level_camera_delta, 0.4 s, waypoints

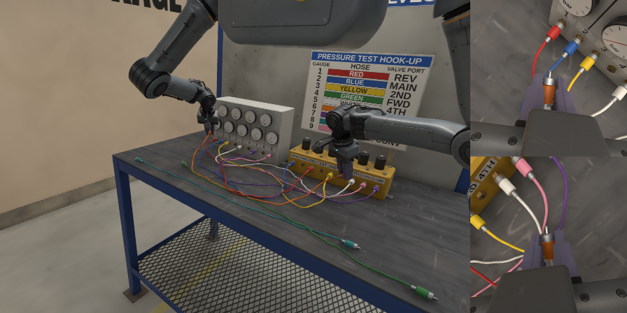R 393 371 817, 31 94 12, 30 3 -95, 16. L -102 366 1238, 6 85 53, 99 0 -11, 16. Base. Camera 492, 2 37 93, 100 -5 0

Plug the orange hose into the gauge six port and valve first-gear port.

R473495578502450500484 L591497465500550500484 B500500500
